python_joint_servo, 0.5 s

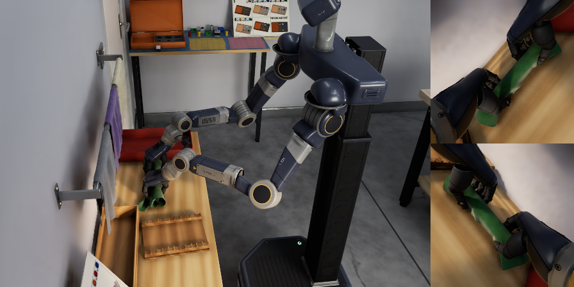R joints 19 36 -46 70 26 -54 2, 614 -81 15, 6 7 -100, 93 37 8, 18, tips 18 30 123, 21 67 125, 4 60 126, -13 56 122, -28 57 109. L joints 18 42 -59 67 29 -51 15, 614 39 15, 5 -8 -100, -92 38 -8, 17, tips 19 -31 123, 20 -67 126, 3 -59 126, -13 -56 122, -27 -57 109. Torso joints 594. Base. Camera 557 1322 1057, -11 -83 -54, -99 12 1
right.servo_j([0.332, 0.630, -0.799, 1.214, 0.461, -0.942, 0.036])
right.gripper.move(0.018)
right.move_thumb(0.018, 0.030, 0.123)
right.move_index(0.021, 0.067, 0.125)
right.move_middle(0.004, 0.060, 0.126)
right.move_ring(-0.013, 0.056, 0.122)
right.move_little(-0.028, 0.057, 0.109)
left.servo_j([0.319, 0.742, -1.026, 1.169, 0.500, -0.886, 0.254])
left.gripper.move(0.017)
left.move_thumb(0.019, -0.031, 0.123)
left.move_index(0.020, -0.067, 0.126)
left.move_middle(0.003, -0.059, 0.126)
left.move_ring(-0.013, -0.056, 0.122)
left.move_little(-0.027, -0.057, 0.109)
torso.move(0.594)
base.move(0.000, 0.000, 0.000)

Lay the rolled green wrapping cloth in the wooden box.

right.servo_j([0.360, 0.613, -0.826, 1.223, 0.466, -0.899, 0.033])
right.gripper.move(0.001)
right.move_thumb(0.018, 0.057, 0.113)
right.move_index(0.020, 0.048, 0.120)
right.move_middle(0.004, 0.047, 0.121)
right.move_ring(-0.013, 0.054, 0.122)
right.move_little(-0.028, 0.056, 0.109)
left.servo_j([0.337, 0.714, -1.029, 1.182, 0.477, -0.841, 0.250])
left.gripper.move(0.001)
left.move_thumb(0.018, -0.059, 0.112)
left.move_index(0.020, -0.047, 0.119)
left.move_middle(0.004, -0.048, 0.121)
left.move_ring(-0.013, -0.055, 0.122)
torso.move(0.593)
